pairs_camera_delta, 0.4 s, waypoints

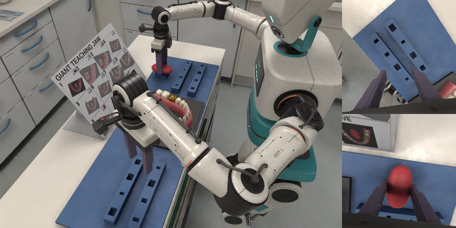R -42 -220 1267, 0 70 71, 32 -67 67, 54. L -87 133 750, 0 71 70, -67 -52 53, 60. Base. Camera 799, 0 -71 -70

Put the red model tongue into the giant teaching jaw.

R: position x=+2 y=-8 z=-84 rotation rx=-0.3 ry=-0.2 rz=+0.2 grip=-10 | L: position x=+0 y=+0 z=+0 rotation rx=+0.1 ry=-0.1 rz=+0.0 | base forward=+0 left=+0 turn_left=+0.0
